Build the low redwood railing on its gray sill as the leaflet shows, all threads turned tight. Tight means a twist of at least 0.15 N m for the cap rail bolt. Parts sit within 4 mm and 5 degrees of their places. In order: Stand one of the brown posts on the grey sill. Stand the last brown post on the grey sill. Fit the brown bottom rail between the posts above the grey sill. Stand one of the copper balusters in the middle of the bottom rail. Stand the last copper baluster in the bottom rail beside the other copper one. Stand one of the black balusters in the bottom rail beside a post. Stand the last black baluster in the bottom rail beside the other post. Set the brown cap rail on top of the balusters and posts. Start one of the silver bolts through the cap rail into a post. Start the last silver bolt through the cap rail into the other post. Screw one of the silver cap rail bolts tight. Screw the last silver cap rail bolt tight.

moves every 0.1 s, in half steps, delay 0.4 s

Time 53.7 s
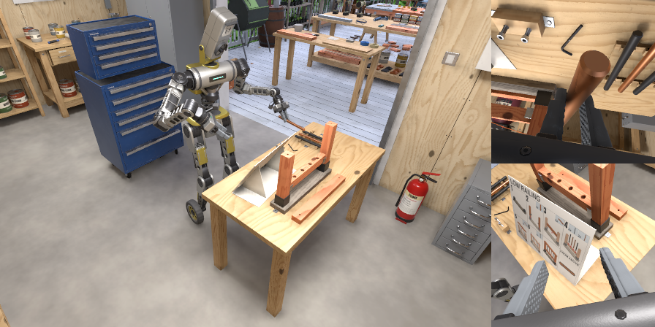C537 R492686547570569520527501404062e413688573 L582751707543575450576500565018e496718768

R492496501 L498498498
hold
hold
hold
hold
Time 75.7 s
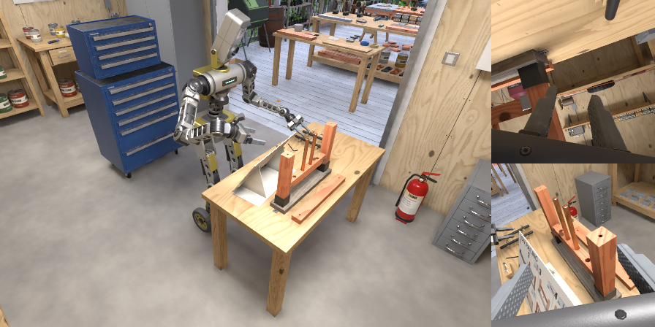C537 R520683542585540534537500407100e428698565 L610761684566543438575456550038e513726754

L524538602493484531500
L526536600495482529500
L523534590495484527500
L520528576494488523500
L513520555498492516500
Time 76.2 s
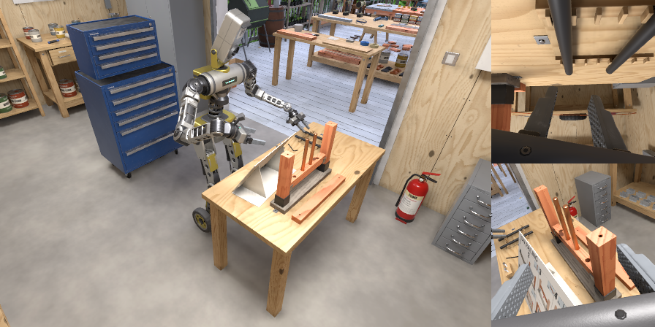C537 R520683542585540534537500407100e427698565 L617771712561557445574483565038e519717764

L507514535499494512500
L504506518
L503502506
hold
hold
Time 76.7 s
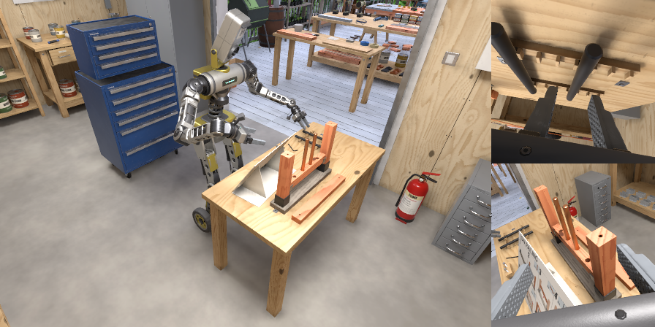C537 R520683542585540534537500407100e428698565 L621778730554566449569500572038e525715765

L505508493
L513518487
L522528480500498500500
L528536473
L529538471
L526534475
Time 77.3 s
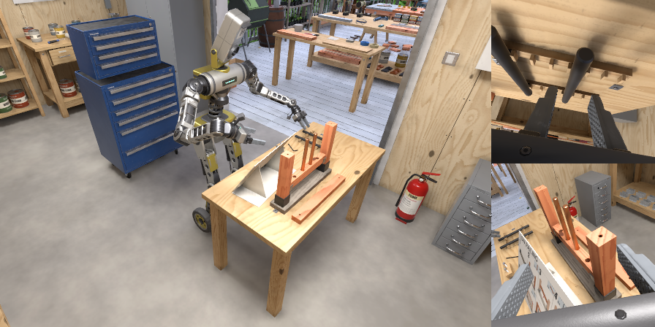C537 R520683542585540534537500407100e428698565 L623779730554567449569500573038e527716763

L518526482
L513516487500500500462
L507508493
L504504498
hold
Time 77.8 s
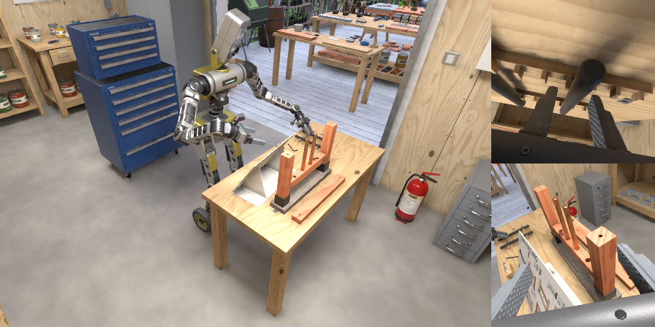C537 R520683542585540534537500407100e428698565 L630789724555567449568500573038e535721753

hold
hold
hold
hold
L498494496
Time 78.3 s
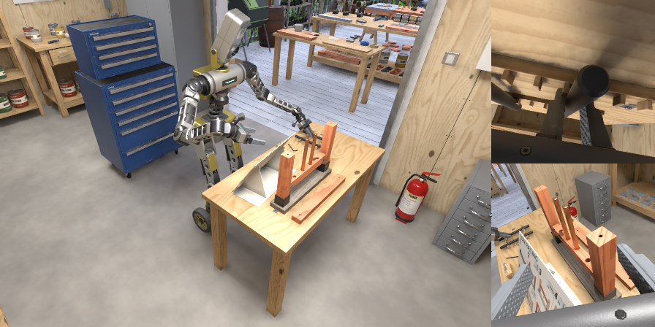C537 R520683542585540534537500407100e428698565 L631790723555566449568500573018e537721751

L498482496
L497462494500502500500
L497448494502506498500
L496440478502516496500
L492434461505526489500
L488434439508542483500e505484514
L484436423510554481500e516490500
L485438413512562477500
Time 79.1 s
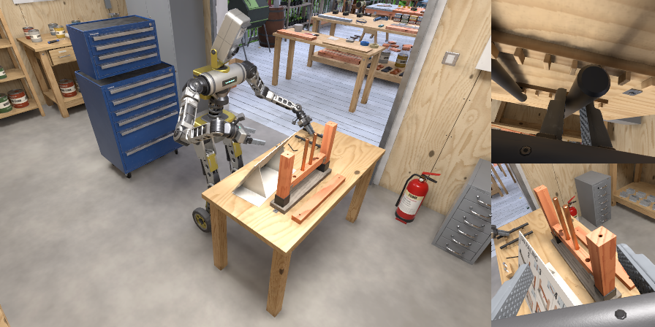C537 R520683542585540534537500407100e427698565 L631781721554567448570498571018e535716758

L481442407512566475500
L479444406514568475500
L479444408514566475500
L477442412518562474500
L473440414521556472500
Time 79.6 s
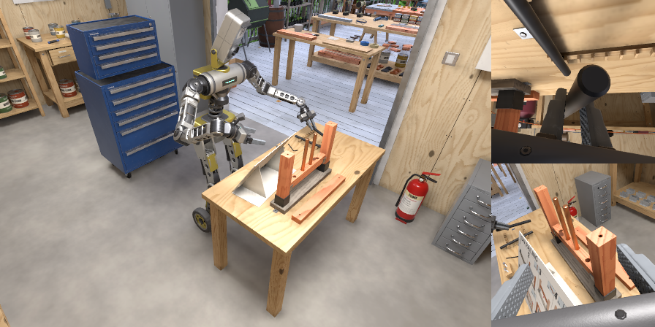C537 R520683542585540534537500407100e427698565 L627764702537564433593479531018e541712759

L472440418523550468500
L470438421525546465500
L470436421529542463500e541476472
L470436421528540461500e542482462
L470436421528540459500e543488450
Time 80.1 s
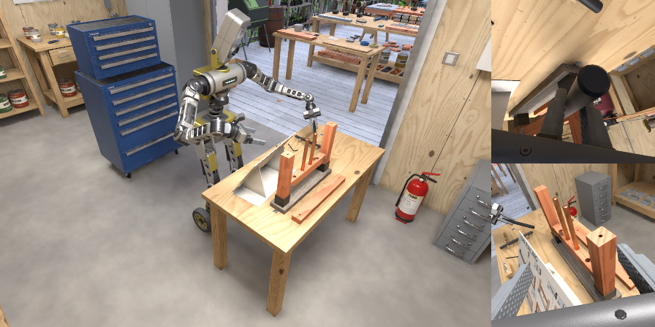C537 R520683542585540534537500407100e427698566 L621748677513571430585455471018e554705755

L470436423528540459500
L470434423528540461500
L472434420528540461500
L476436416526540461500
L483442413526542459500
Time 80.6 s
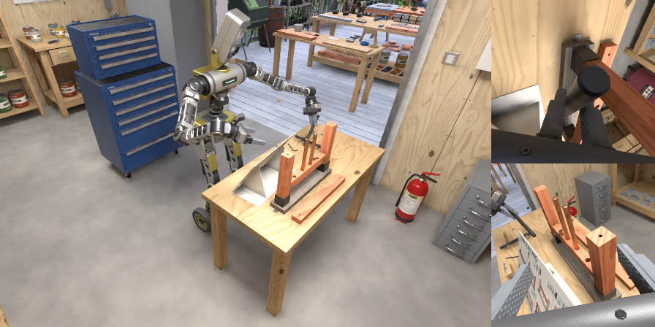C537 R520683542585540534537500407100e427698565 L612731656517583446545445430018e566700743

L493452408524546457500
L503462403522548456500
L510470399520550454500
L516476396518552456500
L517480404516548460500e497480426
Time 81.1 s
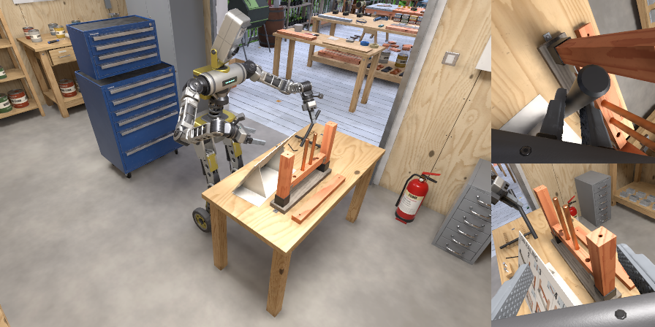C537 R520683542585540534537500407100e428698565 L606715633531586460493460409018e576695717

L516484418513540465500
L512490441508528475500
L508492461505518485500
L504498481501510494500
L500500496
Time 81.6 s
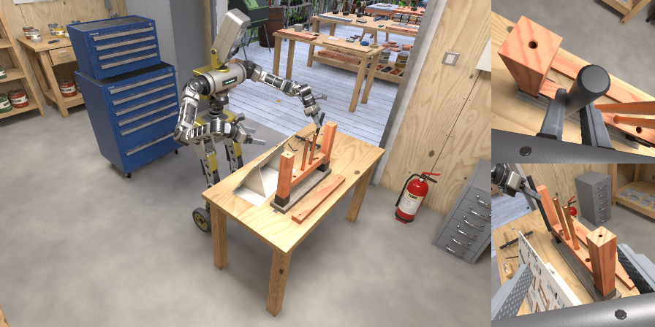C537 R520683542585540534537500407100e427698566 L610708606546578457442490419018e577689696

hold
hold
hold
hold
L502508500
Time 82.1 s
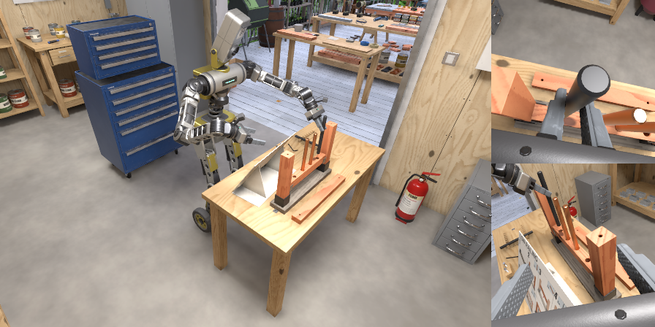C537 R520683542585540534537500407100e427698566 L611706599548575454432499427018e576687692

L502516500502500500500
L502526500
L500530500
L500532500
L500530500
L500532500
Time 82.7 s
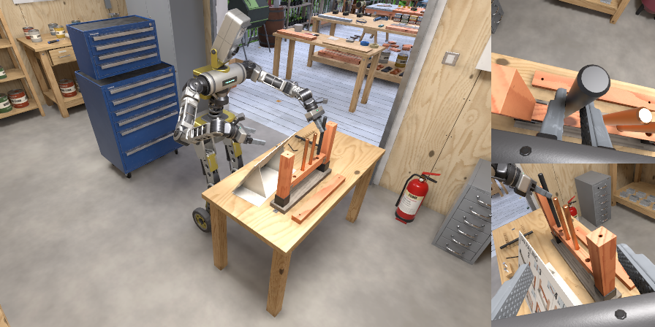C537 R520683542585540534537500407100e427698566 L611710599548575455432500427018e576688693

L500532500
L500536500
L500538500
L500530500
L500520500
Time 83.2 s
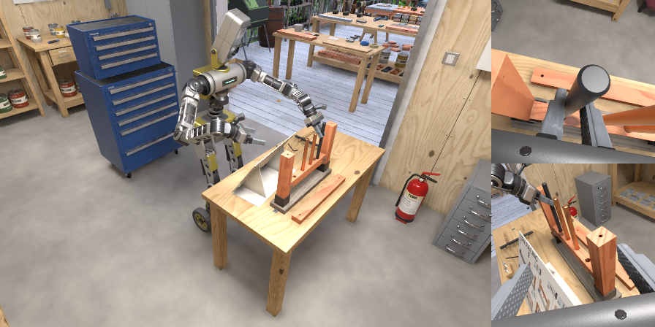C537 R520683542585540534537500407100e427698566 L611718599548575455432500427018e575692694

L500510500
hold
hold
hold
L500504500500500500520
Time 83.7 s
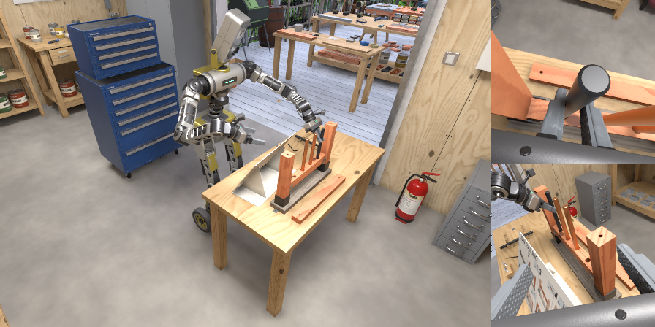C537 R520683542585540534537500407100e427698566 L611725599549575455432500427018e574694694

hold
hold
hold
hold
hold
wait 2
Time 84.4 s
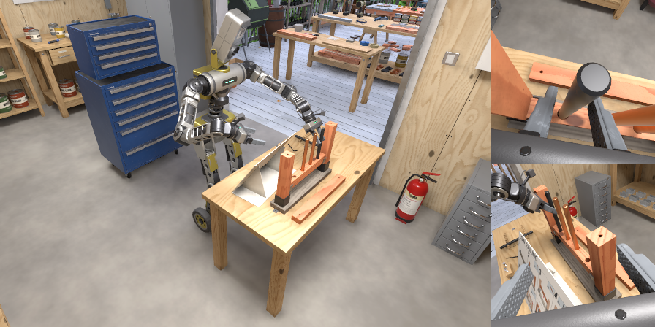C537 R520683542585540534537500407100e427698566 L611725599549575455432500427038e574694694

L496494504
L491486511
L484476518498498502500e504502516
L480474526494496505500e503508526
L482482540487490509500
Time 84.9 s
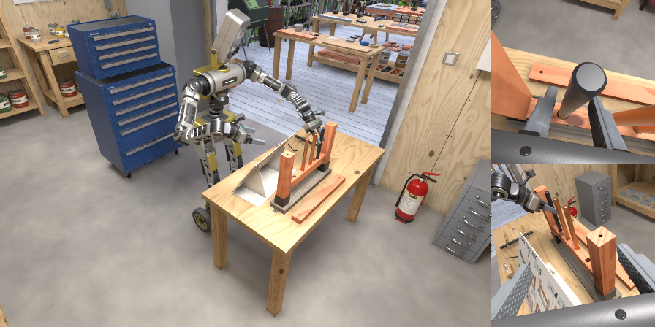C537 R520683542585540534537500407100e427698566 L611725599549575455432500427038e574694695

L489498551478482518500
L500518560467476527500
L506536566457470532500
L509546571453464535500
L507546576451460535500
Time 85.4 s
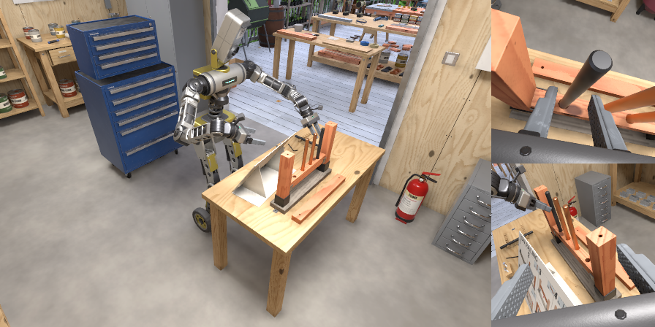C537 R520683542585540534537500407100e427698565 L607720607547574452436491423038e575697705

L504544580451458535500
L498542583453456533500e445526598
L494542585455454533500e435530591
L490542587455452533500e422532582
L488540588455452533500e406540569
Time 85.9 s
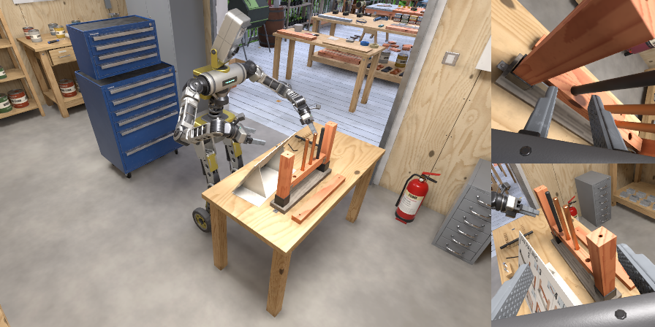C537 R520683542585540534537500407100e428698566 L608730626544564437473443423038e567705733

L488540588455452533500e378560548
L491544591455452533500e353576522
L493548595457452534500e343572499
L495550595462452538500e360554484
L497552593464454542500e392528486
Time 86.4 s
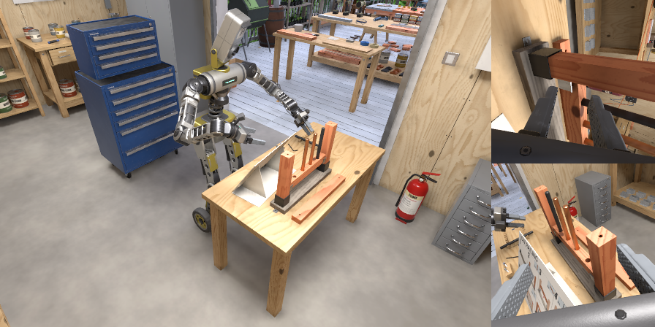C537 R520683542585540534537500407100e427698566 L606740649555550433524414455038e543716753

L499556591464456546500
L501558588464458548500
L501558588465458550500
L499558589467458551500
L498558587467460551500
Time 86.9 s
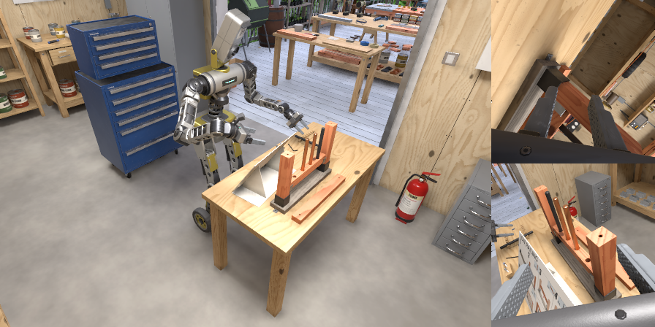C537 R520683542585540534537500407100e427698565 L605753675566548442563423507038e511726753

L498558585467462549500e501482526
L499552576470464543500e507482525
L500542564475470537500e505488514
L499530546482478526500
L499518528490486517500
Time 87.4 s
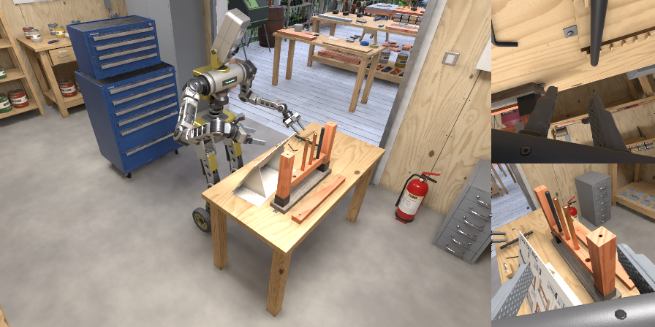C537 R520683542585540534537500407100e427698566 L605769699561560449577469555038e506723757

L499508514495494509500
hold
hold
hold
hold
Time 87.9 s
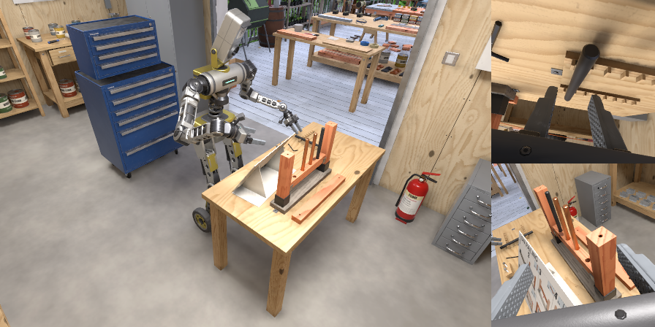C537 R520683542585540534537500407100e427698566 L604778713555567450567500574038e507722759

L507508493
L515518486
L524528480
L530536473502500500500
L531538473
L528534475
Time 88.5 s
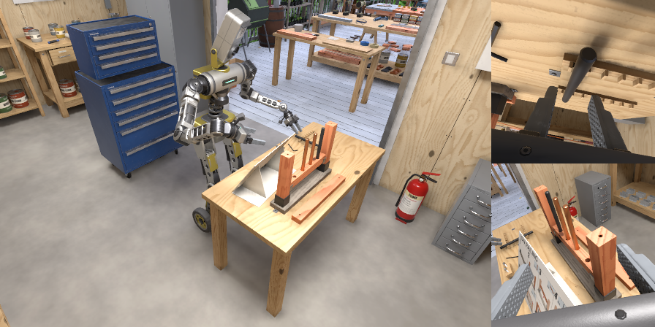C537 R520683542585540534537500407100e427698566 L605779712555567449568500574038e509723758

L518524482
L513516489500500500462
L505510493
hold
L498502496
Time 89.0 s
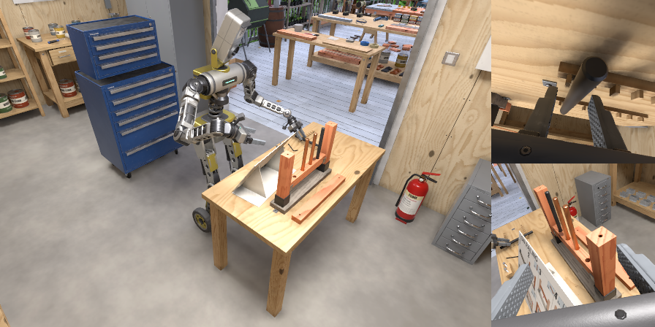C537 R520683542585540534537500407100e427698566 L613788705555567450568499574038e518727751

hold
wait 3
L498494496
L498482496
L496464496
L496450496500502500500
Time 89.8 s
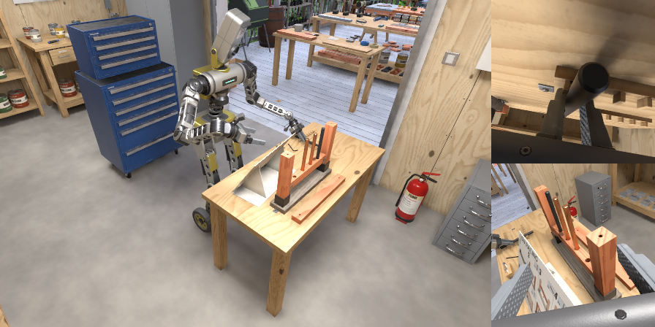C537 R520683542585540534537500407100e427698566 L614789704555567450568499574018e519727750

L494438484500508498500
L489430471500512496500
L481426454502520496500
L476426440501526494500e509492511
L473428430501530494500
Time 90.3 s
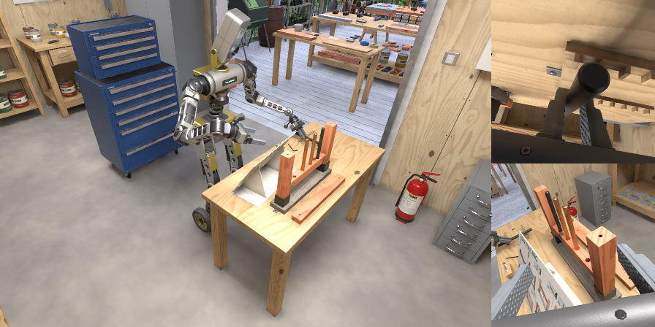C537 R520683542585540534537500407100e427698566 L613779702554567449570499572018e518725754

L470426425499532492500
L468426421499532492500
L466428421501534492500
L468426423501534492500
L468426423501534494500
